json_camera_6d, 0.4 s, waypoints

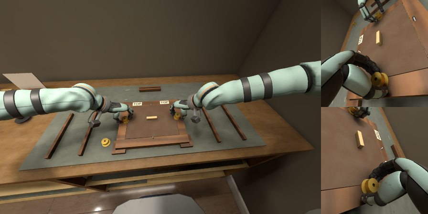R 83 42 517, -1 67 74, -75 -49 44, 33, tips 13 16 105, 20 62 105, 5 62 105. L -165 56 498, -2 67 74, -82 42 -40, 33, tips 13 -16 105, 20 -62 105, 6 -62 105. Base. Camera 465, 2 -67 -75
{"right": {"position": [0.083, 0.042, 0.517], "rotation": [-0.662, 0.550, -0.509, -0.749, -0.494, 0.441], "gripper": 0.033, "thumb": [0.013, 0.016, 0.105], "index": [0.020, 0.062, 0.105], "middle": [0.005, 0.062, 0.105]}, "left": {"position": [-0.165, 0.056, 0.498], "rotation": [0.579, 0.614, -0.536, -0.815, 0.417, -0.402], "gripper": 0.033, "thumb": [0.013, -0.016, 0.105], "index": [0.020, -0.062, 0.105], "middle": [0.006, -0.062, 0.105]}, "base": [0.000, 0.000, 0.000]}

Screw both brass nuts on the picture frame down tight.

{"right": {"position": [0.082, 0.040, 0.517], "rotation": [-0.174, 0.734, -0.657, -0.985, -0.134, 0.111], "gripper": 0.033, "thumb": [0.013, 0.016, 0.105], "index": [0.020, 0.062, 0.105], "middle": [0.005, 0.062, 0.105]}, "left": {"position": [-0.166, 0.056, 0.498], "rotation": [0.921, 0.302, -0.245, -0.389, 0.680, -0.622], "gripper": 0.033, "thumb": [0.014, -0.016, 0.105], "index": [0.020, -0.062, 0.105], "middle": [0.006, -0.062, 0.105]}, "base": [0.000, 0.000, 0.000]}
